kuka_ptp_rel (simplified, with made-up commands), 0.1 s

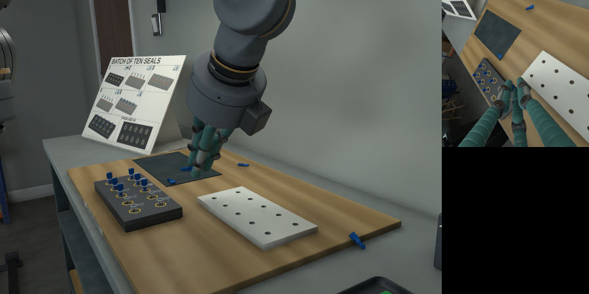R joints 42 -21 30 119 28 64 28, 485 -38 93, 1 61 -80, 98 -15 -10, 13. Torso joints 762. Base. Camera 223 -592 278, 47 85 -25, 87 -49 -4

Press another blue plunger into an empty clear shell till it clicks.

PTP_REL {A1 2.38, A2 -1.38, A3 2.10, A4 2.65, A5 3.31, A6 2.07, A7 -15.48}
GRIP(8.5)
